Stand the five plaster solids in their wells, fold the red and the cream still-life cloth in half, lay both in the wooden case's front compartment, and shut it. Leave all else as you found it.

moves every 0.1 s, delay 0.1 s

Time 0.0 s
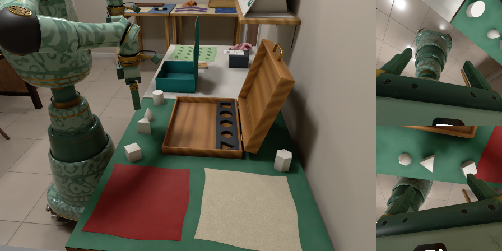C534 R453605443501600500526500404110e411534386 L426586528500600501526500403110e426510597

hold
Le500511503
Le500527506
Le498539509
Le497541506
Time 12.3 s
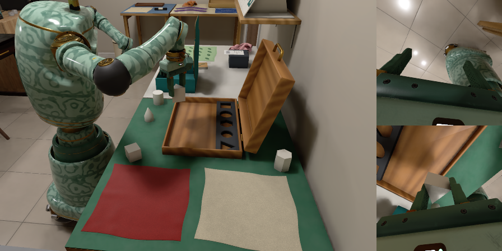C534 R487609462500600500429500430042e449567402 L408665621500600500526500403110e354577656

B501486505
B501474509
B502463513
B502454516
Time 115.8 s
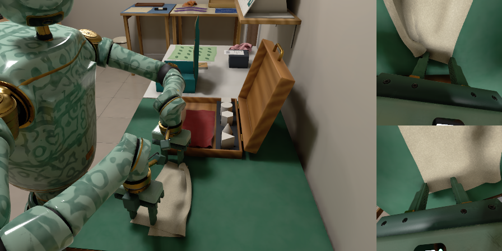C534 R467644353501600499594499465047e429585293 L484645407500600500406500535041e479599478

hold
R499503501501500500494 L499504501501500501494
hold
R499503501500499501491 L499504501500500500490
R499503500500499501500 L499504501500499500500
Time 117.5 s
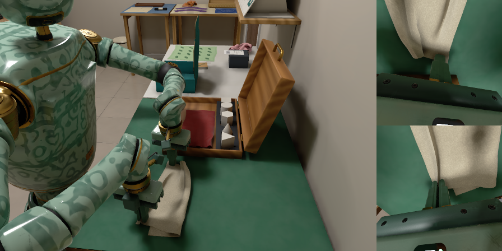C534 R467645354501600500595499468002e429585293 L484645407500600500405500532000e480598478

hold
L500497500
L500491500500500500540
L500490500500502500540
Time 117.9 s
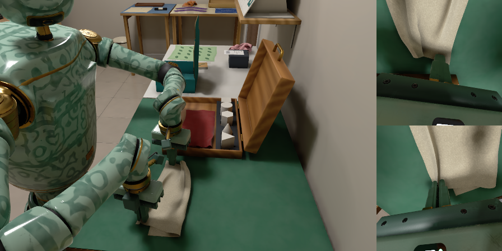C534 R467645354501600500595499469002e429585293 L484644407500600500405500531000e480598478

L500495501500504500531
L500502500
L500508500
L500507500
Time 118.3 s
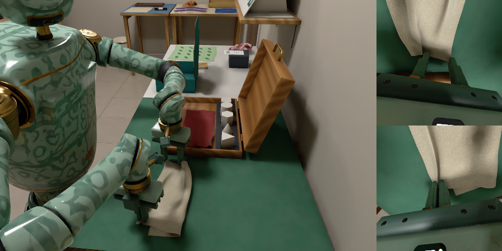C534 R467645354501600500595499469002e429585293 L484643407500600500406500535041e480596479

hold
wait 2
L500501500
L500502500
L500503500
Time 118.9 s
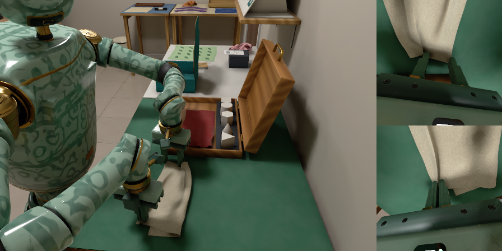C534 R467645354501600500595499469002e429585293 L484645407500600500406500535041e480598479

L500504500
hold
L500504500
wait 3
L500504500500500500494
hold
L500504500501500500490
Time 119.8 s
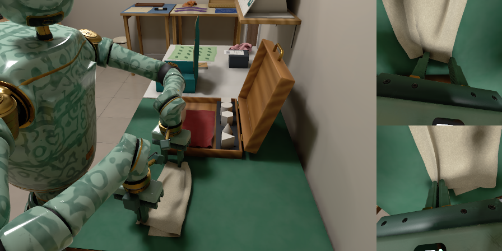C534 R467645354501600500595499469002e429585293 L484645407500600500406500535041e480598479

L500504500501499500500
L500504500500499500490
L500504500500499500490
L500504500500499500490
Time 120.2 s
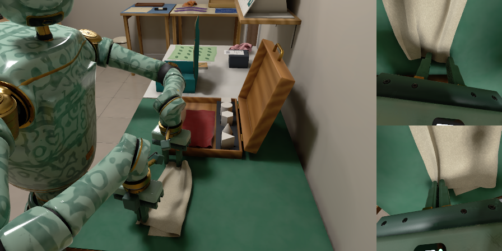C534 R467645354501600500595499469002e429585293 L484645407500600500406500534031e480598478

L500504500500499500490
L499504501500499501490
hold
L499504500501499500494
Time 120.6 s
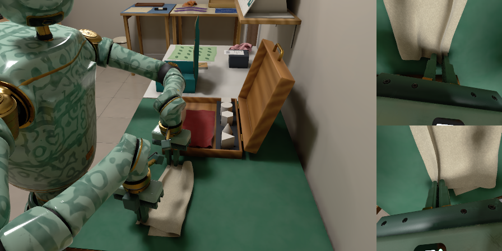C534 R467645354501600500595499469002e429585293 L484645407500600500405500533013e480598479

hold
hold
L500504501500499501495
hold
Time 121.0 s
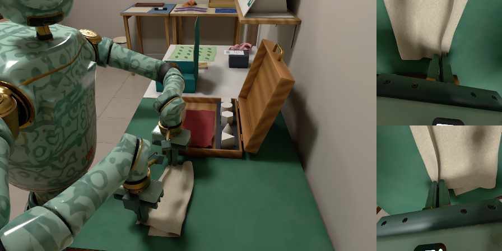C534 R467645354501600500595499469002e429585293 L484645407500600500405500532002e480598478

hold
R502488498500498500500 L497490500501498500500
R504473496500495500500 L495474500501495500500
R506460496500493500500 L492460500500493500500
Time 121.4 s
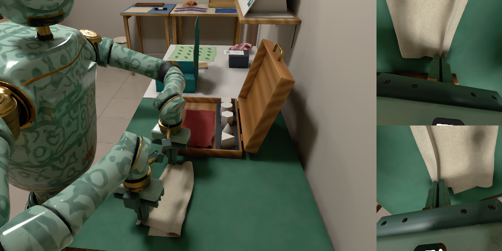C534 R468641353501600500596499471002e429584293 L484642407500600500404500529002e480597479

R507455496499491501500 L489455500500491500500
R508453495499490501500 L487453500500489500500e507460497
R506453495500490501500 L486453499500490501500e504459496
R498454495500493501500 L484453498500493501500e502458496
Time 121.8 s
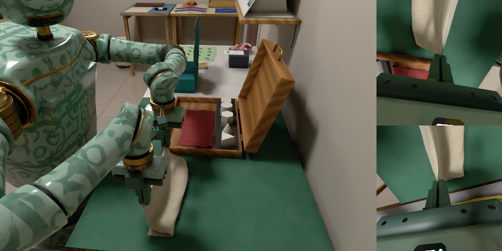C534 R471622351501600500599499484002e430575293 L479624407501600500401501516002e484581478

R491454496499496500500 L483453497501496500500e499457494
R485456496499498500500 L481455497501498500500e497460493
R481456496 L479457497
R478458496 L477458497
